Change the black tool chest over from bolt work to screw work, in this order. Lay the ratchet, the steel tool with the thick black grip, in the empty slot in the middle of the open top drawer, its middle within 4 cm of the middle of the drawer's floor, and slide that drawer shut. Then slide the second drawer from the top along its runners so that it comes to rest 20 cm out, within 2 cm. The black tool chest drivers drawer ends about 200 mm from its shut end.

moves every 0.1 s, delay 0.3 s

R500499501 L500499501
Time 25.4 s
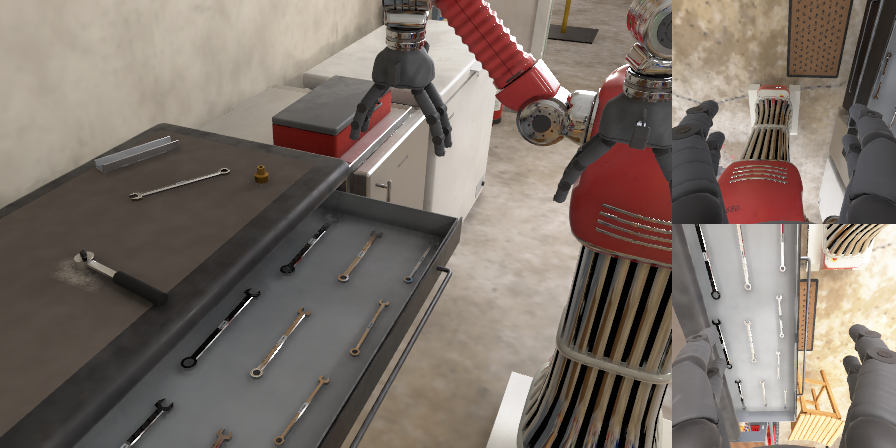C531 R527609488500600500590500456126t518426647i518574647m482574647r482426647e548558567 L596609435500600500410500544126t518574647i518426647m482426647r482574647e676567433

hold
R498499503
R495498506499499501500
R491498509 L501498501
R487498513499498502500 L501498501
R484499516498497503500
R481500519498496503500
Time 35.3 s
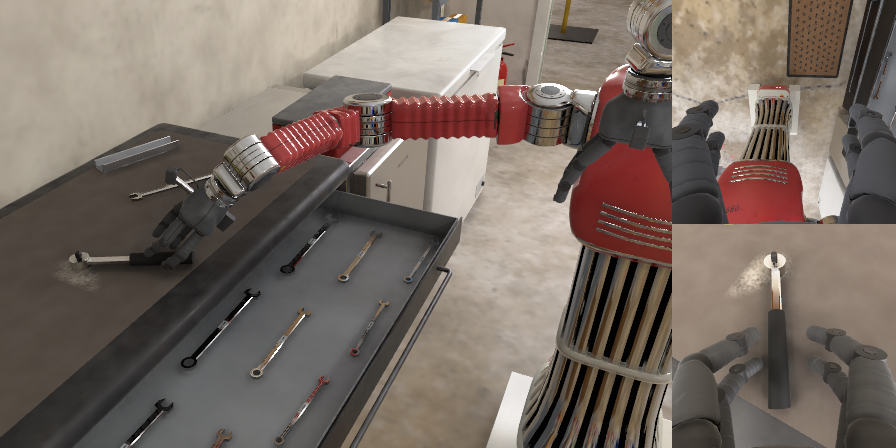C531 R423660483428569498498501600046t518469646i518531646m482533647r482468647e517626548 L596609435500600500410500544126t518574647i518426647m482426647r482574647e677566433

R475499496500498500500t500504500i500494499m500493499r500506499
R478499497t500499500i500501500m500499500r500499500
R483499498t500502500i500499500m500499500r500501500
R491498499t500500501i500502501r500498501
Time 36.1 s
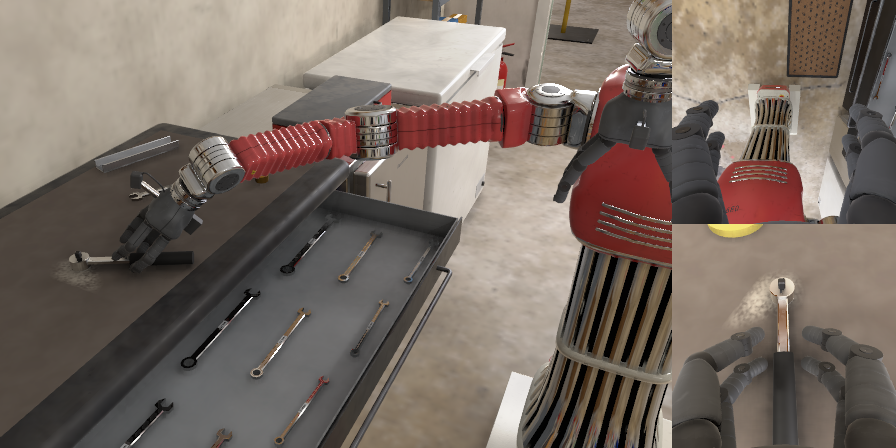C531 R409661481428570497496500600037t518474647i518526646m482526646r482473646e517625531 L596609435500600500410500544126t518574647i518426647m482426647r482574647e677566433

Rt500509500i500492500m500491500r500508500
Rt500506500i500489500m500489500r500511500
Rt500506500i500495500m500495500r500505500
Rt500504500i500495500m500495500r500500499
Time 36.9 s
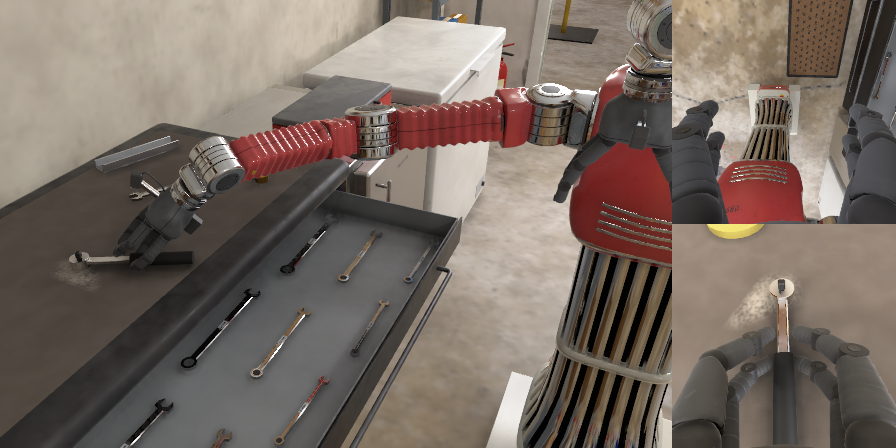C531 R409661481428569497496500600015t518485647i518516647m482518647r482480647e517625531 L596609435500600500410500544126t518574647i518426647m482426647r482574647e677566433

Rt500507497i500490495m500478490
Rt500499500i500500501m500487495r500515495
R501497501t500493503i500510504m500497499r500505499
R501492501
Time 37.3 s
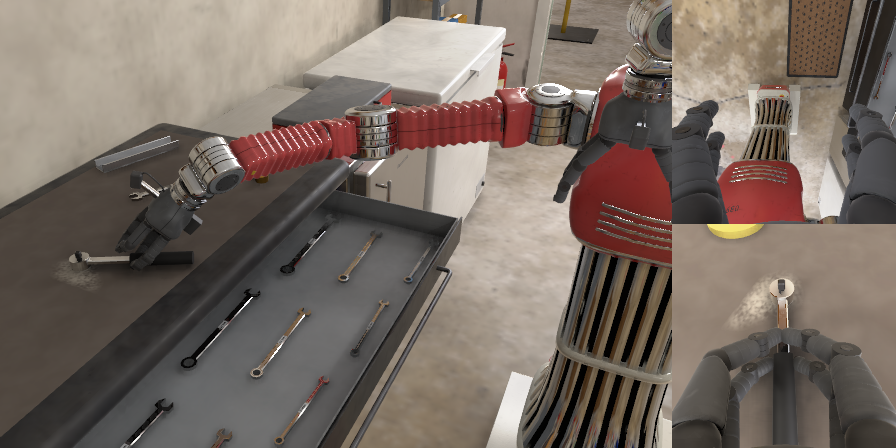C531 R409661481428569497496500600000t518493643i518504641m482516646r482482646e517625531 L596609435500600500410500544126t518574647i518426647m482426647r482574647e677566433

R501487501i500507502m500496498r500506498
R503480501t500504498i500495497m500487495r500514494
R506476502t500511495i500484493m500480492r500521491
R509471502t500514494i500481491m500480491r500520491
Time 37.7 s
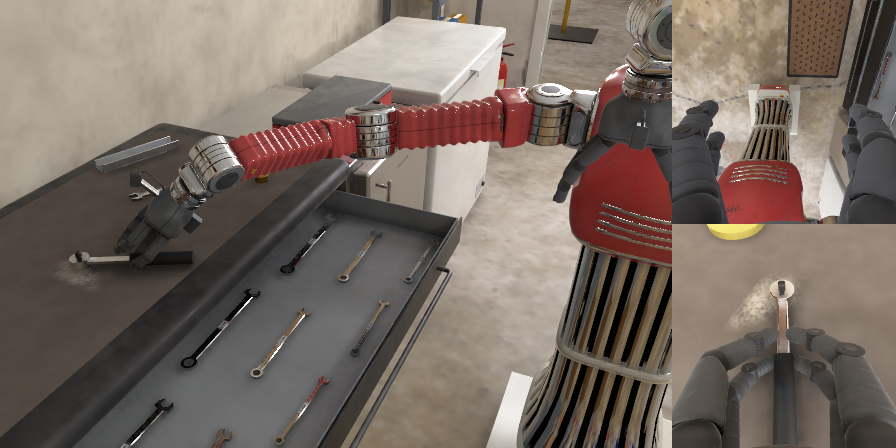C531 R409659481428569497496500600009t518487645i518512645m482517646r482482647e517625531 L596609435500600500410500544126t518574647i518426647m482426647r482574647e677566433

R511468501t500494503i500509504m500508504r500491504
R511468501r500491505
R509474501t500493503i500510505
R505485501m500504502
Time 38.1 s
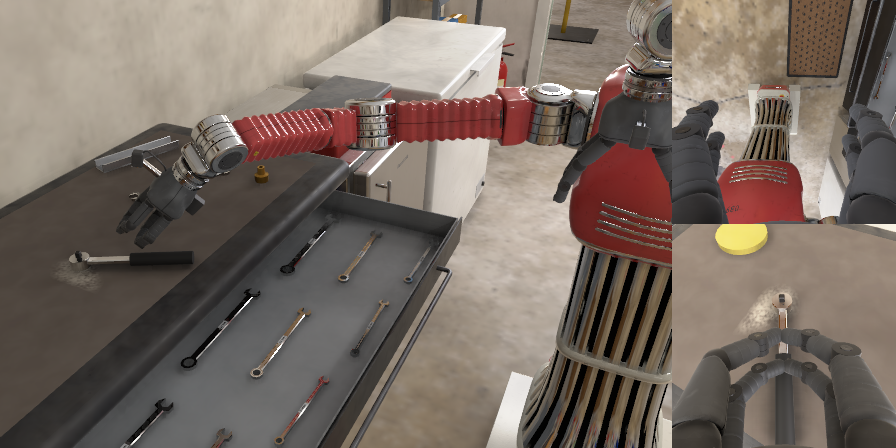C531 R411649481428569496496501600000t518493643i518504641m482506642r482494642e517622534 L596609435500600500410500544126t518574647i518426647m482426647r482574647e677566433

Rt500500501r500499501
Rt500501500
R501499500
hold
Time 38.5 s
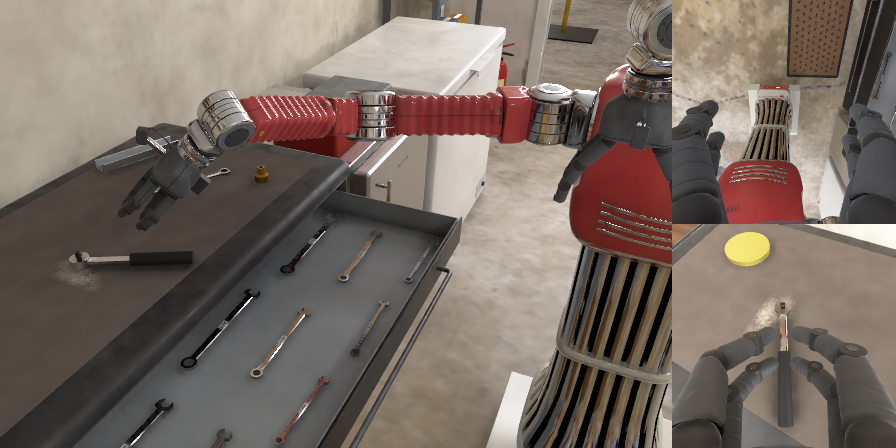C531 R414641482428569497496500600013t518485646i518515647m482514646r482486647e517619536 L596609435500600500410500544126t518574647i518426647m482426647r482574647e677566433

hold
R497505501t500497500i500502500m500502500r500498499
R495511501501500500500t500494500i500505500m500506500r500495499
R494514500t500491500i500509500m500509500r500491500
R494514500t500489500i500511500m500511500r500489500
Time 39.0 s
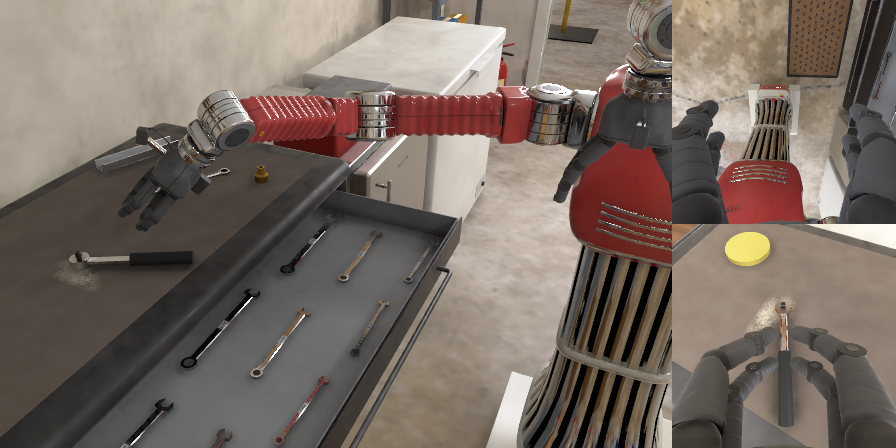C531 R414641481428569497496500600012t518486646i518515647m482514647r482485647e517619536 L596609435500600500410500544126t518574647i518426647m482426647r482574647e677566433

R494514500i500509500m500509500r500491500
R494514500500499500500
R494515500
R495514500
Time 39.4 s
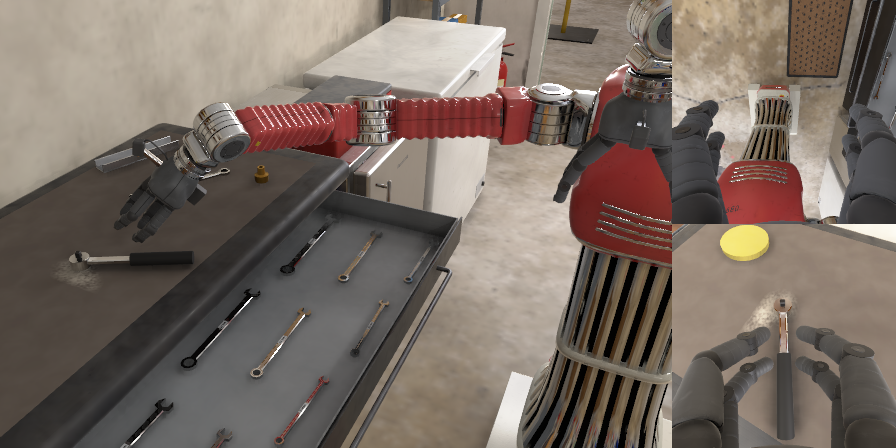C531 R412647481428570497496499600028t518477646i518522647m482522647r482478647e517620534 L596609435500600500410500544126t518574647i518426647m482426647r482574647e677566433

R497514501
R499513501
R500514501
R500513501
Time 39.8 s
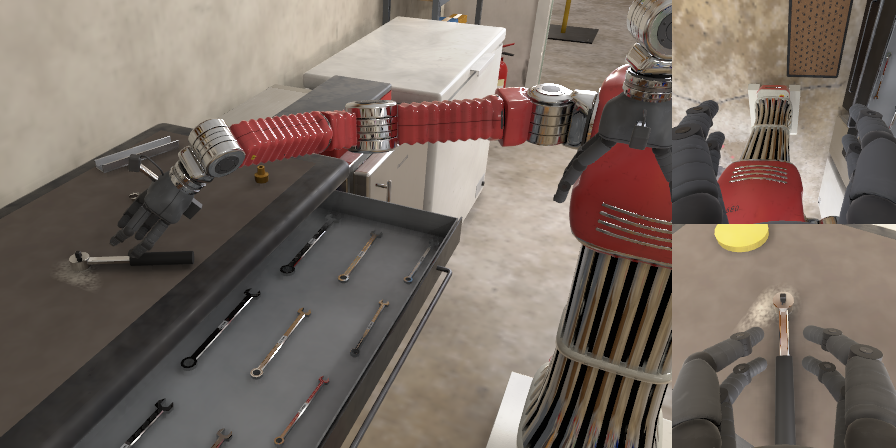C531 R409654481428570497495499600038t518473646i518527647m482527647r482473646e517623531 L596609435500600500410500544126t518574647i518426647m482426647r482574647e677566433

R500507501
hold
R501498501
Rt500501500i500498500m500498500r500501500
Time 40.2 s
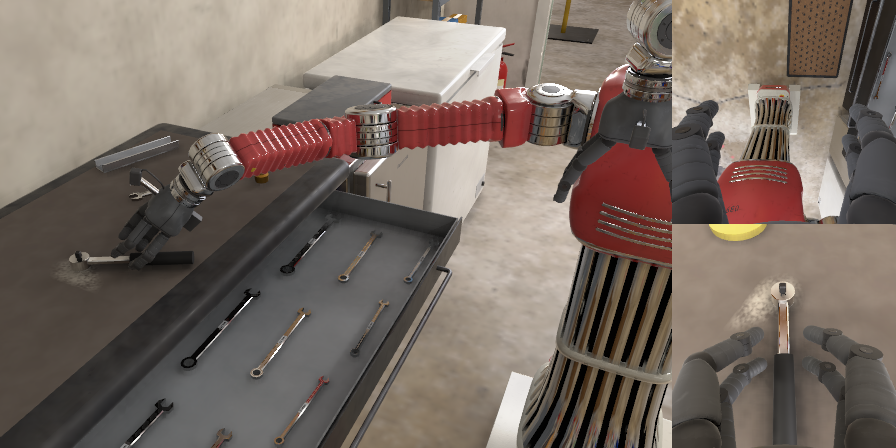C531 R409660481428570497495499600039t518473646i518527647m482528647r482473646e517625531 L596609435500600500410500544126t518574647i518426647m482426647r482574647e677566433

Rt500505500i500494500m500494500r500505500
Rt500508500i500491500m500491500r500508500
Rt500511500i500489500m500489500r500511500
Rt500503499i500495498m500495498r500504499
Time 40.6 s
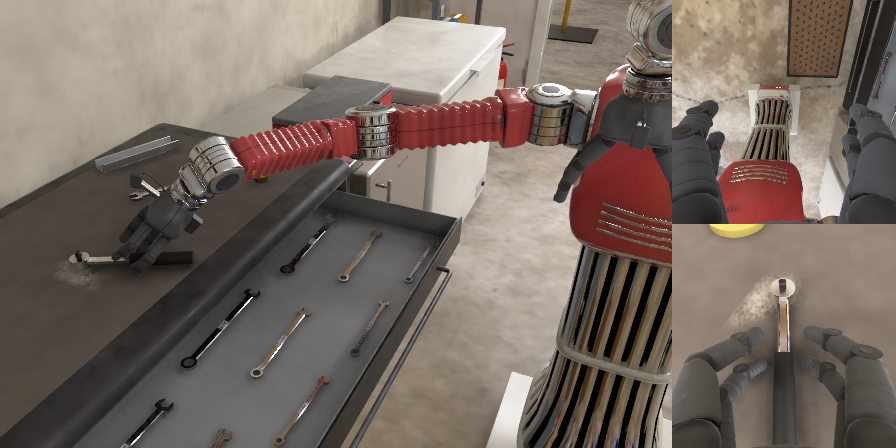C531 R409661481428570497495499600038t518473646i518527647m482527647r482473646e517625531 L596609435500600500410500544126t518574647i518426647m482426647r482574647e677566433

Rt500511496i500483493m500483493r500517494
Rt500519491i500472486m500471485r500529486
Rt500525487i500466480m500463479r500538479
Rt500517491i500476486
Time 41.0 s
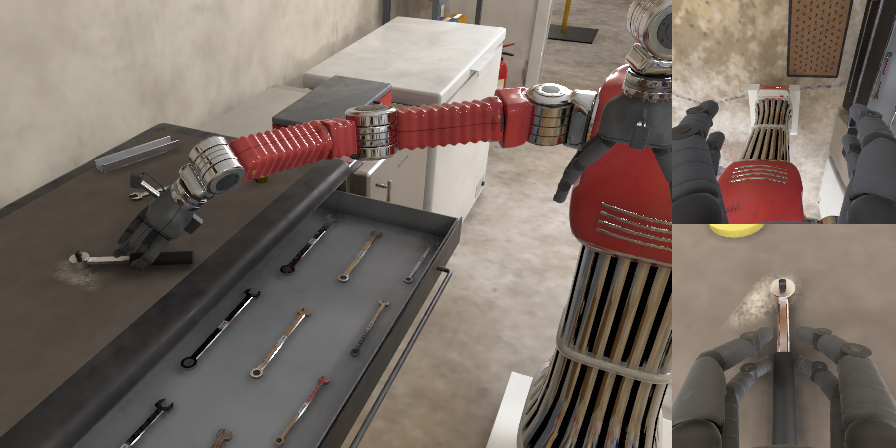C531 R409661481428570497495499600018t518482646i518517646m482518646r482480646e517625531 L596609435500600500410500544126t518574647i518426647m482426647r482574647e677566433

Rt500509496i500487494m500472486r500529486
Rt500502499i500497499m500481492r500520492
Rt500495502i500506503m500490497r500510497
Rt500490503i500513505m500498500r500502500
Rr500503499
Rt500503498i500498498m500485494r500515494
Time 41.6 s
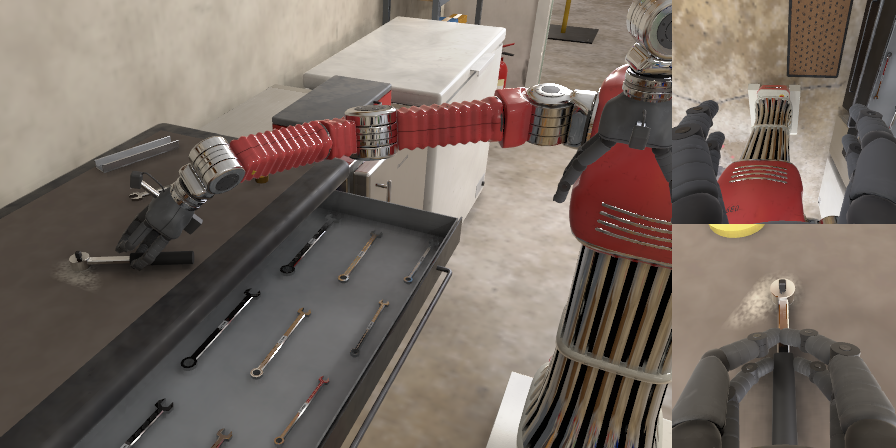C531 R409661481428570497495499600000t518491643i518503641m482516645r482482646e517625531 L596609435500600500410500544126t518574647i518426647m482426647r482574647e677566433

Rt500516492i500479488m500472486r500528486
Rt500523488i500469481m500463478r500537479
Rt500517491i500477486m500464479
Rt500508497i500488495m500472486r500529486
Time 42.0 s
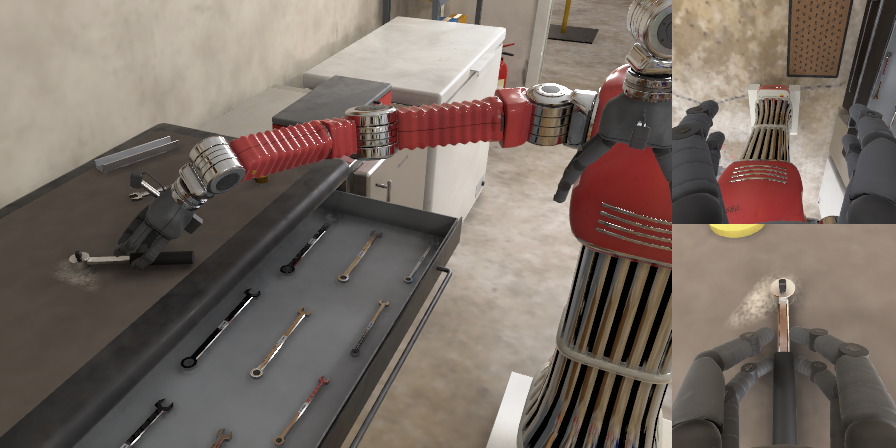C531 R409660481428570497495499600008t518486644i518510643m482517646r482482646e517625531 L596609435500600500410500544126t518574647i518426647m482426647r482574647e677566433

Rt500502500i500498500m500481492r500520492
Rt500495502i500507504m500490497r500510497
Rt500490503i500514505m500498499r500502499
Rm500497499r500503499
Rt500503499i500496498m500484494r500516494
Rt500517493i500477488m500471486r500530486
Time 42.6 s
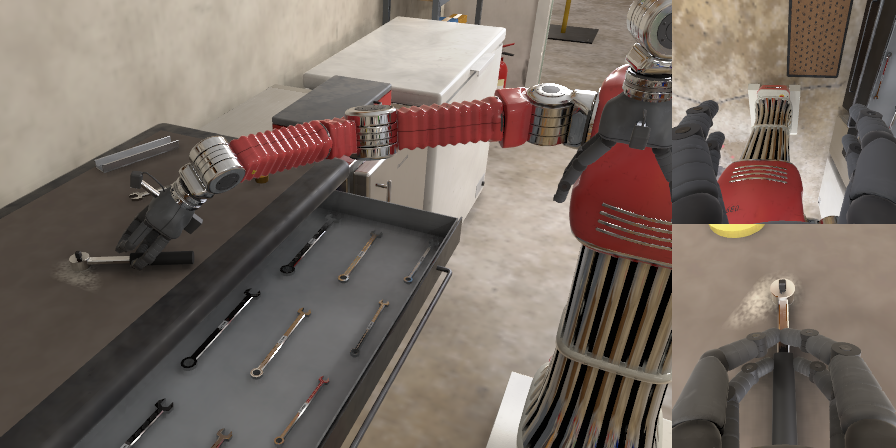C531 R409660481428570497495499600000t518490643i518504641m482516646r482482646e517625531 L596609435500600500410500544126t518574647i518426647m482426647r482574647e677566433

Rt500523488i500468481m500463479r500537479
Rt500517491i500477486
Rt500508496i500489494m500471486r500529486
Rt500501499i500498499m500481492r500520492
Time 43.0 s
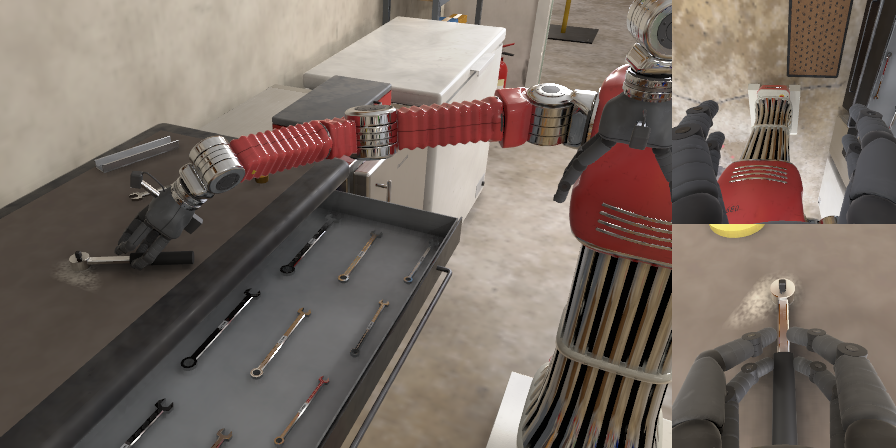C531 R409660481428570497495499600000t518492642i518503640m482516646r482483646e517625531 L596609435500600500410500544126t518574647i518426647m482426647r482574647e677566433

Rt500495502i500507504m500490497r500510497
Rt500489504i500514506m500498500r500502500
Rt500491503i500513505m500497499r500503499
Rt500503498i500496497m500484493r500516493
Rt500518491i500477487m500470484r500530485
Rt500524488i500469481m500463478r500537479
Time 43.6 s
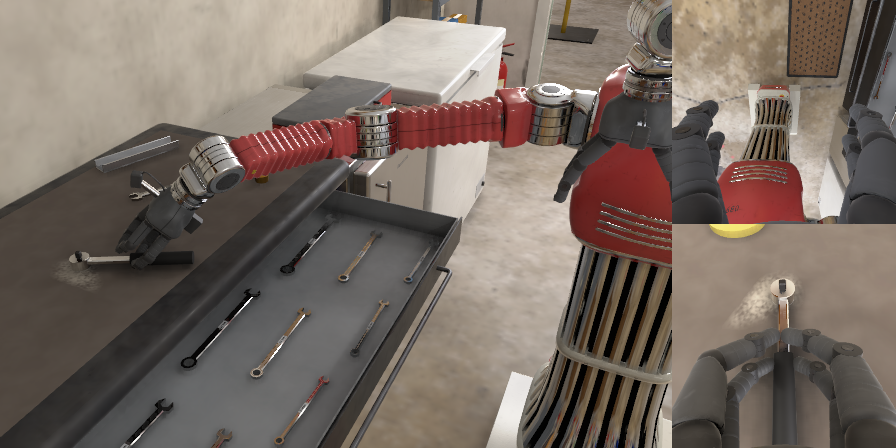C531 R409660481428570497495499600004t518487644i518507643m482517646r482482646e517625531 L596609435500600500410500544126t518574647i518426647m482426647r482574647e677566433

Rt500516492i500478487m500464479
Rt500508497i500489495m500472486r500529486
Rt500501500i500498500m500481492r500520492
Rt500494503i500507504m500490497r500510497
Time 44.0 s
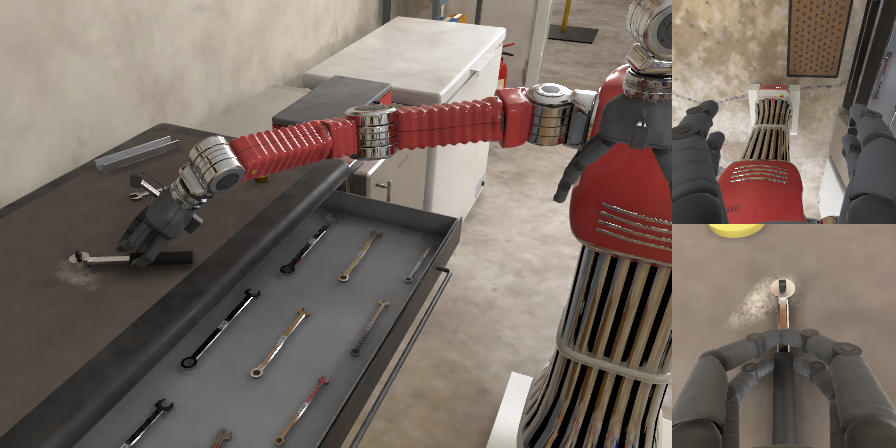C531 R409660481428570497495499600000t518492641i518502639m482516645r482483645e517625531 L596609435500600500410500544126t518574647i518426647m482426647r482574647e677566433

Rt500489504i500514506m500498500r500502500
Ri500513505
Rt500504498i500496498m500484494r500516494
Rt500518491i500476486m500470484r500530485
Rt500524487i500468480m500463478r500537479
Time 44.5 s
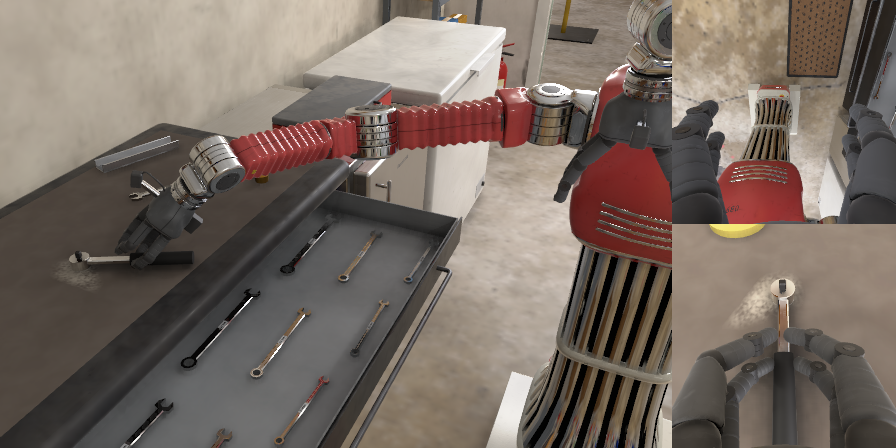C531 R409660481428570497495499600014t518483645i518513645m482517646r482482646e517625531 L596609435500600500410500544126t518574647i518426647m482426647r482574647e677566433

Rt500516491i500477485
Rt500508497i500489495m500472486r500529486
Rt500501500i500498500m500481492r500520492
Rt500494503i500507504m500490497r500510497
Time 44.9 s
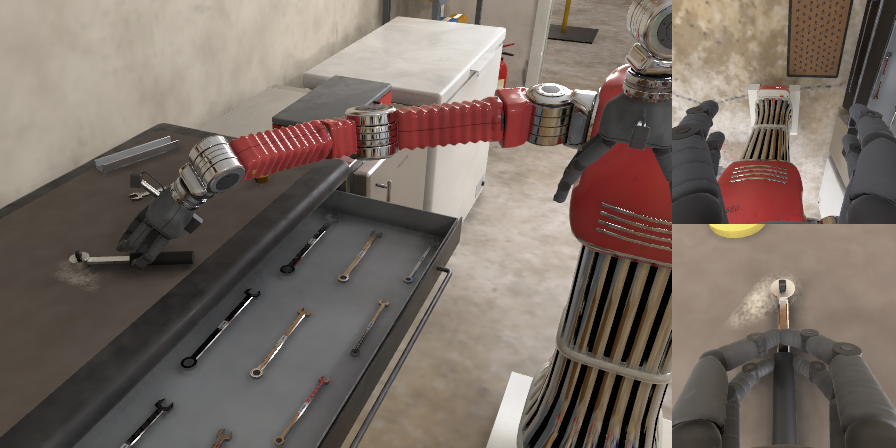C531 R409660481428570497495499600000t518492641i518502639m482515645r482483645e517625531 L596609435500600500410500544126t518574647i518426647m482426647r482574647e677566433

Rt500489504i500514506m500498500r500502500
Ri500513505
Rt500504498i500496497m500484493r500516493
Rt500518491i500476486m500470484r500530484
Rt500524487i500468480m500463478r500537478
Rt500516492i500478487m500464479r500536480
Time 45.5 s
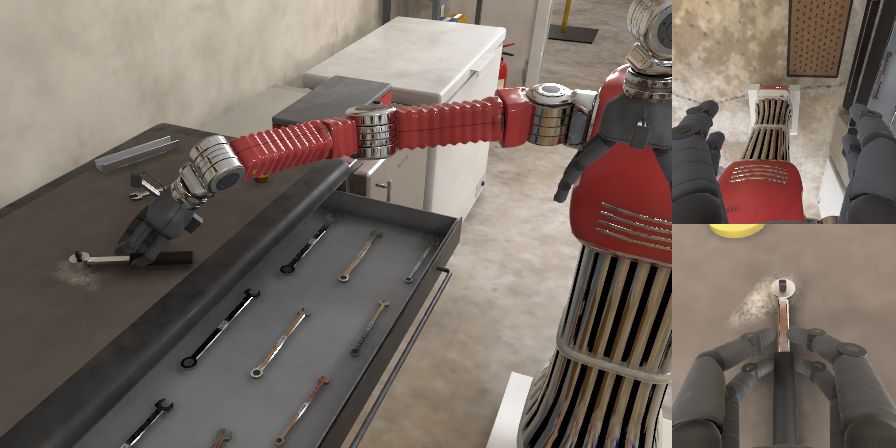C531 R409660481428570497495499600014t518483645i518513645m482517646r482482646e517625531 L596609435500600500410500544126t518574647i518426647m482426647r482574647e677566433

Rt500508497i500489495m500472486r500528487
Rt500501500i500498500m500481492r500519492
Rt500494502i500507504m500490497r500510497
Rt500489504i500514506m500498500r500502500
Rt500491503
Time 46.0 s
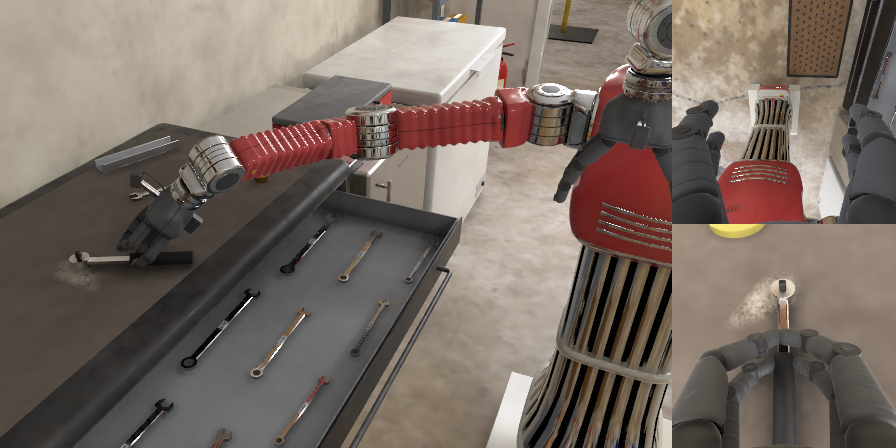C531 R409660481428570497495499600000t518491642i518503640m482516645r482483645e517625531 L596609435500600500410500544126t518574647i518426647m482426647r482574647e677566433

Rt500504499i500496498m500483494r500516494
Rt500519491i500476486m500469484r500530485
Rt500524488i500468480m500463478r500537479
Rt500516491i500478486
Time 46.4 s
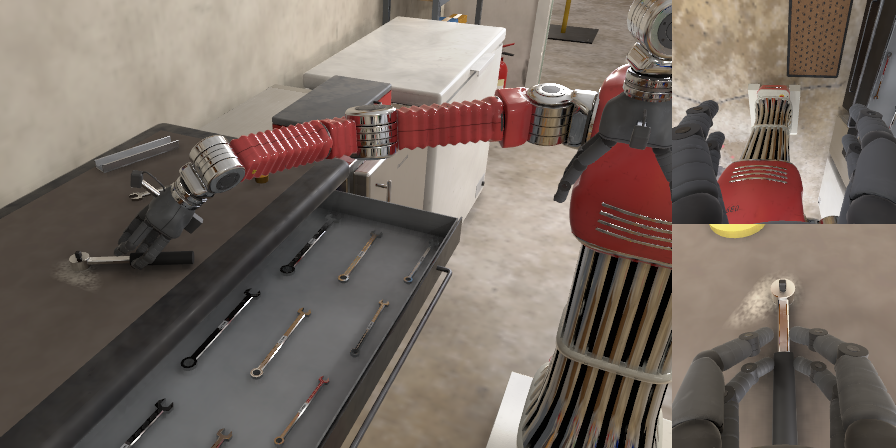C531 R409660481428570497495499600016t518482645i518514645m482517646r482482646e517625531 L596609435500600500410500544126t518574647i518426647m482426647r482574647e677566433

Rt500508496i500489494m500472485r500529486
Rt500501500i500498500m500481492r500520492
Rt500494502i500507504m500490497r500510497
Rt500489504i500514506m500498500r500502500
hold
Rt500504499i500496498m500484494r500516494
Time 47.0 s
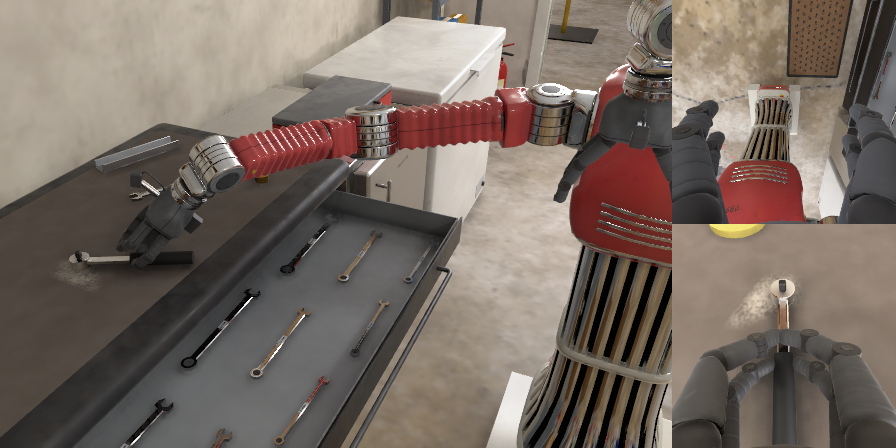C531 R409660481428570497495499600000t518491642i518503640m482516646r482483646e517625531 L596609435500600500410500544126t518574647i518426647m482426647r482574647e677566433

Rt500518491i500477487m500470484r500530485
Rt500524488i500468481m500463478r500537479
Rt500516491i500478486
Rt500508496i500489494m500472485r500528486
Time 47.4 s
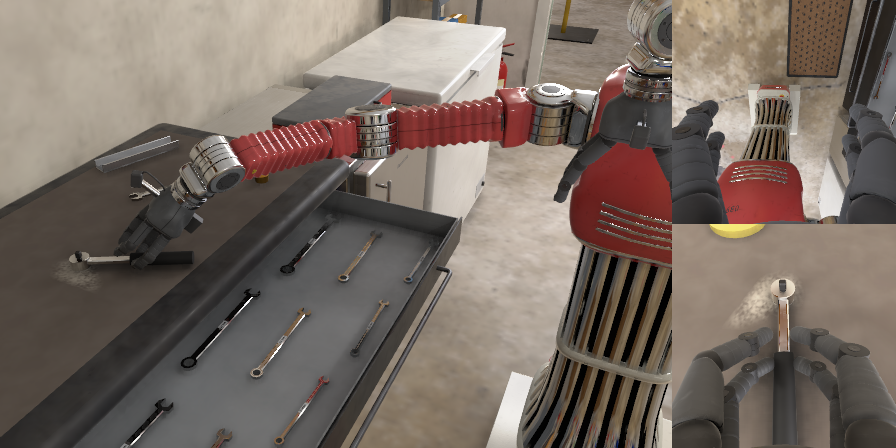C531 R409660481428570497495499600009t518486644i518510643m482516646r482482646e517625531 L596609435500600500410500544126t518574647i518426647m482426647r482574647e677566433

Rt500501500i500498500m500481492r500519492
Rt500494503i500507504m500490497r500510497
Rt500489504i500514506m500498500r500502500
R500498501
R500493501t500505498i500495497m500483493r500517493
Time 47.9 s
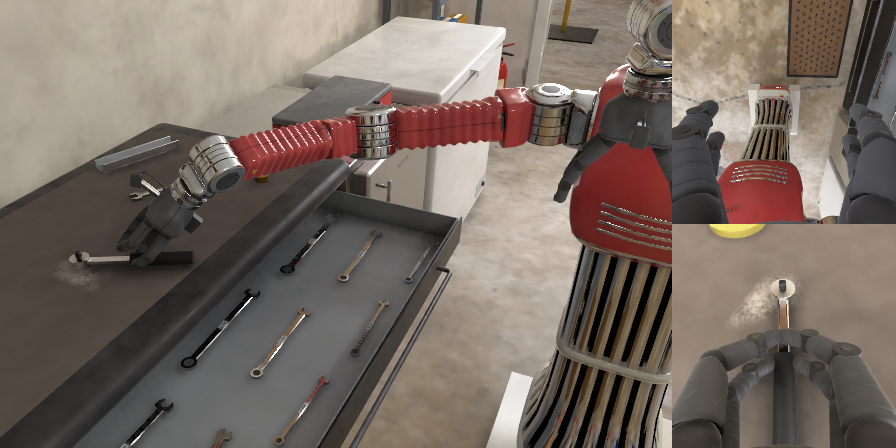C531 R409660481428570497495499600000t518490643i518504641m482516646r482483646e517625531 L596609435500600500410500544126t518574647i518426647m482426647r482574647e677566433

R501484501499501500500t500519491i500476486m500469484r500531484
R506471501t500524488i500469481m500464478r500537479
R511460501t500516492i500479487r500535480
R514457502t500507497i500490495m500473486r500526487
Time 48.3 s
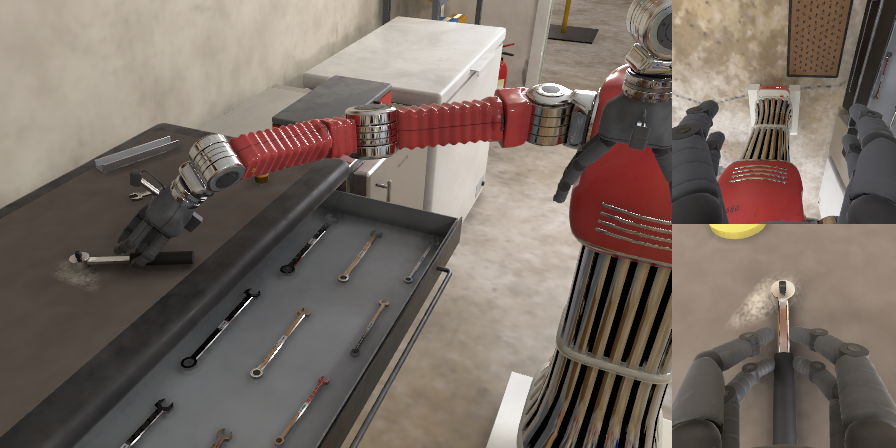C531 R409659481428570497495499600008t518486644i518510643m482515646r482483646e517625531 L596609435500600500410500544126t518574647i518426647m482426647r482574647e677566433

R513463501t500500499i500499500m500482492r500517492
R508477501t500493502i500508504m500492497r500508497
Rt500489504i500514506m500499500r500501500
Rt500491503
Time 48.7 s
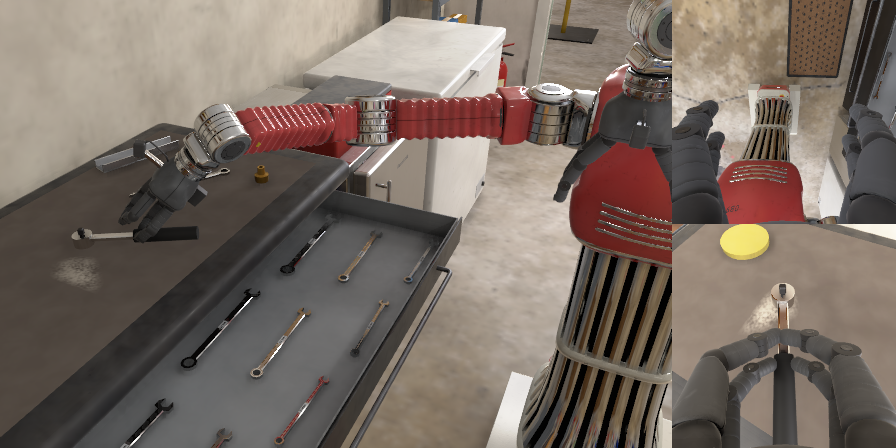C531 R414643481428570497496500600000t518491642i518503640m482515645r482484645e517620535 L596609435500600500410500544126t518574647i518426647m482426647r482574647e677566433

Rt500505498i500494497m500483493r500517493
Rt500520491i500474486m500472485r500528485
Rt500524488i500468480m500468480r500532481
Rt500490505i500512506m500509505r500492505
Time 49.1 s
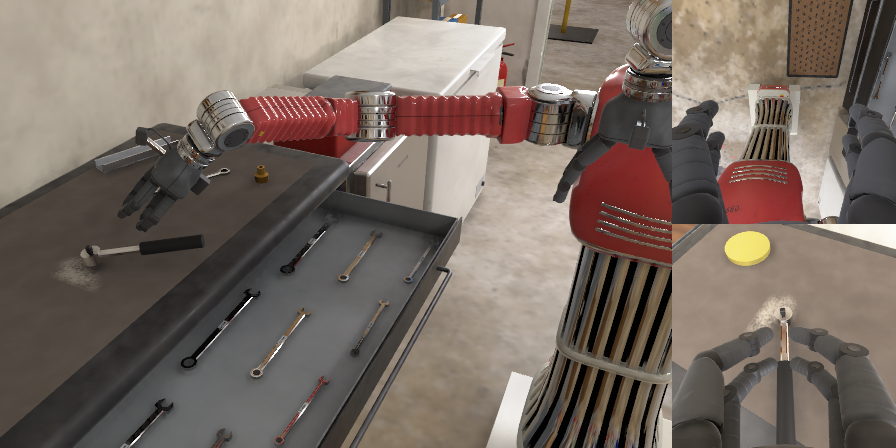C531 R414641481428570497496500600015t518483645i518514645m482512645r482487645e517619536 L596609435500600500410500544126t518574647i518426647m482426647r482574647e677566433

Rt500491505i500514507m500511505r500491505
Rt500491504i500511506m500507504r500493504
Rt500503499i500496499m500495498r500505498
Rt500501501i500502501m500503501r500498501
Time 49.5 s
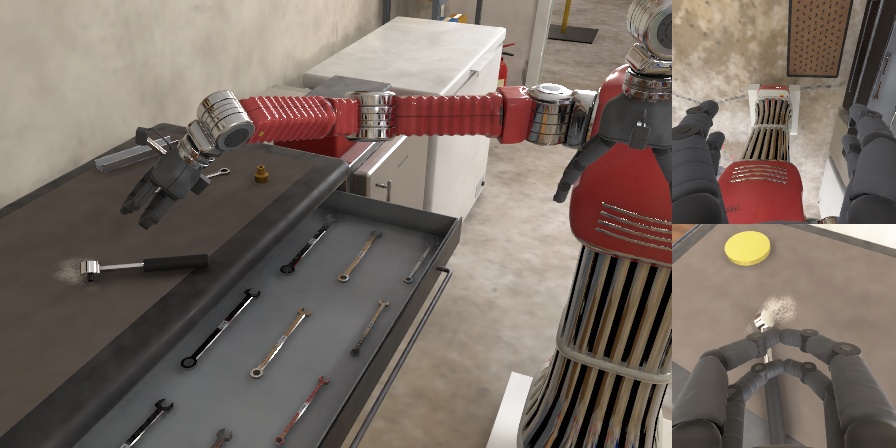C531 R414641481428570497496500600007t518486645i518509644m482509644r482490644e517619536 L596609435500600500410500544126t518574647i518426647m482426647r482574647e677566433

Rt500504499i500495498m500494498r500506498
R501501499500499500500t500500499i500499499m500499499r500501499
R502507496500497499500t500495500i500505500m500505500r500495500
R503512493500495499500t500488501i500515502m500516502r500484502
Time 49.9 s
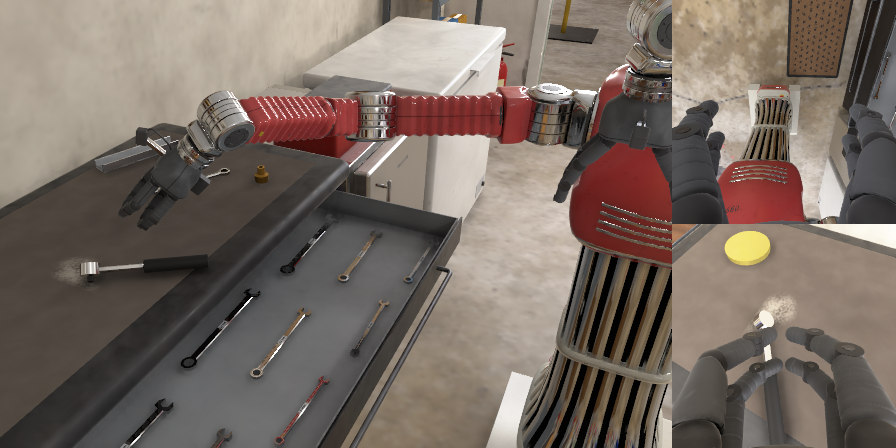C531 R414641481428570497496500600010t518486646i518511645m482511645r482489645e517619536 L596609435500600500410500544126t518574647i518426647m482426647r482574647e677566433

R503514492500494499500t500487502i500518503m500519503r500481503
R504515493500494499500r500486502
R504514493500494499500
R503514493500495499500m500503500
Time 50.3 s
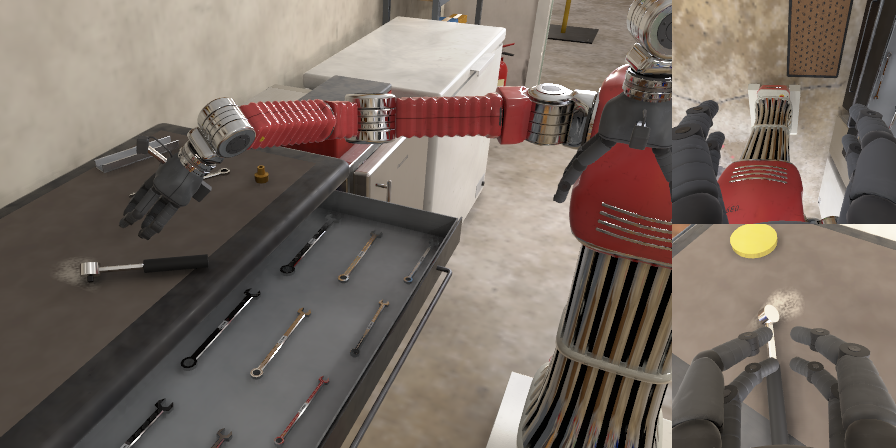C531 R415646478429571493490500599028t518477646i518521646m482520646r482480646e517621536 L596609435500600500410500544126t518574647i518426647m482426647r482574647e677566433

R502514494500495499500
R502515496
R501515499
R501514500
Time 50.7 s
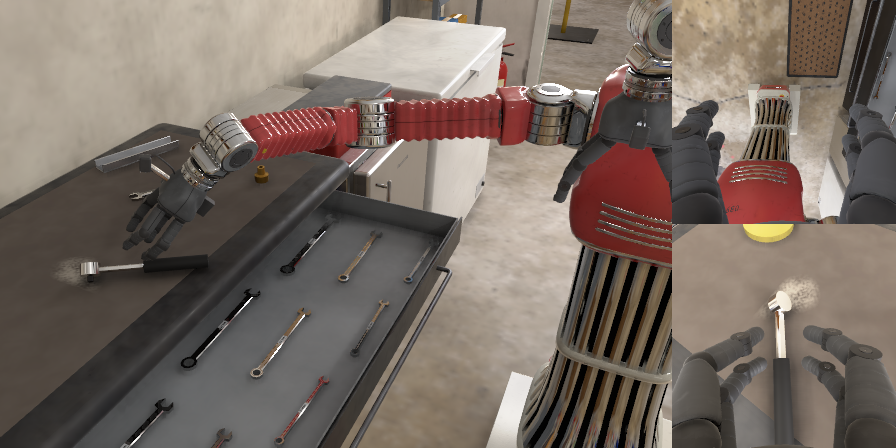C531 R416653475431572488482500598039t518473647i518527647m482527647r482473647e517623537 L596609435500600500410500544126t518574647i518426647m482426647r482574647e677566433

R501513501
R501509500500499500500
R501505501
hold
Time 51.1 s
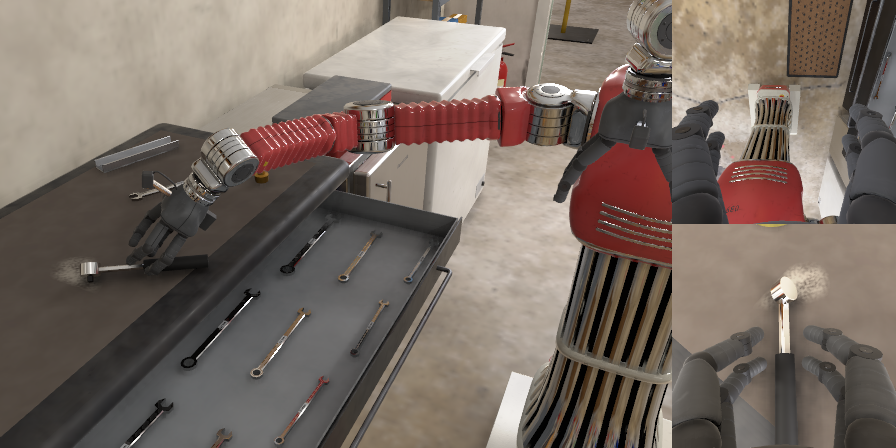C531 R417659474431572487481500598039t518473647i518528647m482527647r482473647e517625538 L596609435500600500410500544126t518574647i518426647m482426647r482574647e677566433

R500498501
Rt500504500i500496500m500496500r500504500
Rt500507500i500492500m500493500r500508500
Rt500510500i500489500m500490500r500511500
Rt500505500i500495500m500492500r500508500
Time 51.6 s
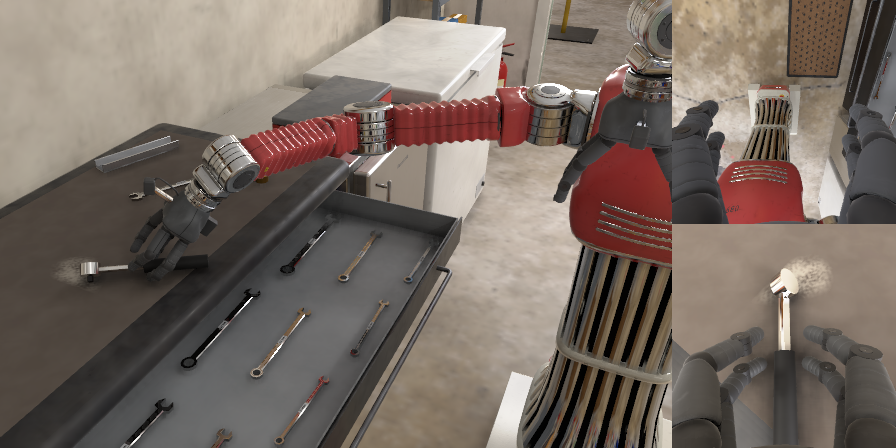C531 R417661475432572487480500598039t518473647i518528647m482527647r482473647e517626538 L596609435500600500410500544126t518574647i518426647m482426647r482574647e677566433

Rt500508497i500488496m500489496r500511496
Rt500517493i500475489m500476489r500524489
Rt500525487i500465480m500464480r500535480
Rt500521489i500470482m500463479r500536479
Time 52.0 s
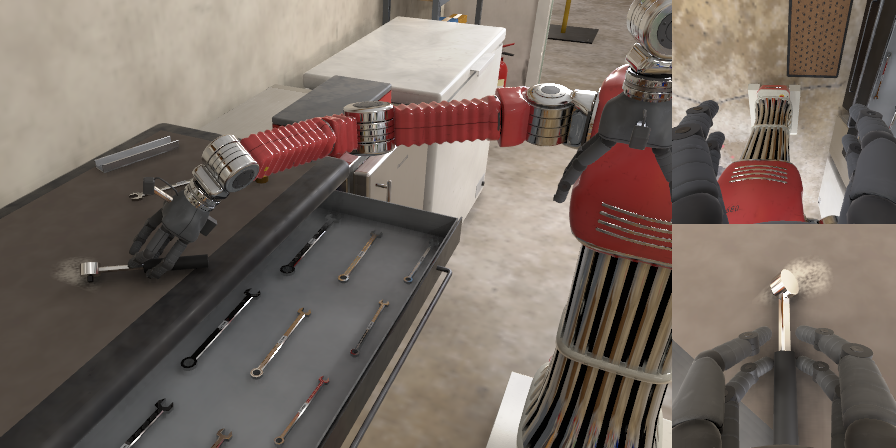C531 R417661474432572487480500598021t518482647i518519647m482519647r482482647e517626538 L596609435500600500410500544126t518574647i518426647m482426647r482574647e677566433

Rt500513494i500482490m500467483r500532483
Rt500505497i500492496m500476489r500524489
Rt500498501i500502501m500486495r500514495
Rt500491503i500511504m500496499r500504499
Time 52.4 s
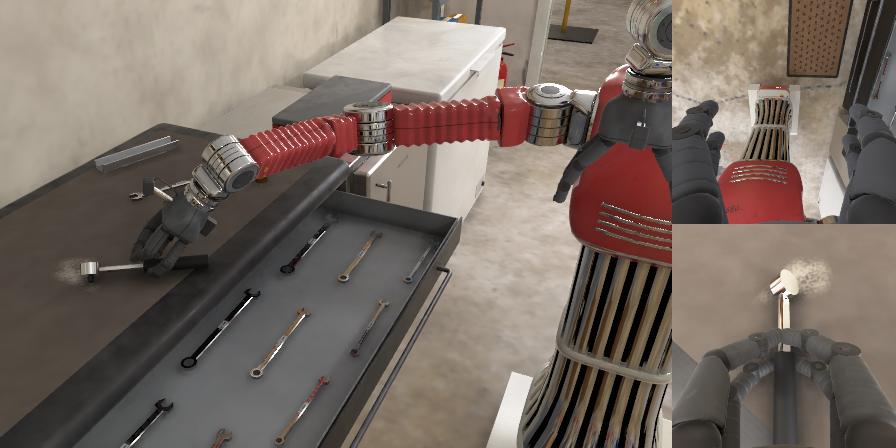C531 R416661474432572487480500598000t518493642i518503641m482517646r482484646e517626538 L596609435500600500410500544126t518574647i518426647m482426647r482574647e677566433

Rt500491503i500512504m500497499r500503499
Rt500497501i500505502m500492497r500508497
Rt500509496i500489495m500480492r500520492
Rt500520490i500474486m500468483r500532483
Rt500521489i500471483m500463479r500537479
Rt500512494i500483490m500467482r500533482
